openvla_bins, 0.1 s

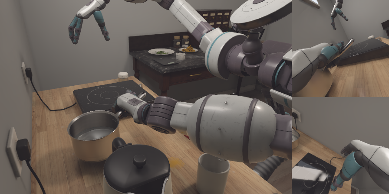R -242 -260 946, 1 90 43, -90 19 -38, 119, tips 21 -14 152, 30 130 154, 6 130 155. L -80 81 783, -32 56 77, 66 71 -25, 0, tips 80 -121 95, 32 -62 103, 7 -56 94. Camera 489, -1 -90 -43

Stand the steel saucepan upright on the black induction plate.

128 128 128 128 128 128 255 128 128 128 128 128 128 128 128 128 126 112 132 128 128 130 0 128 128 128 128 128 128 128 128 128
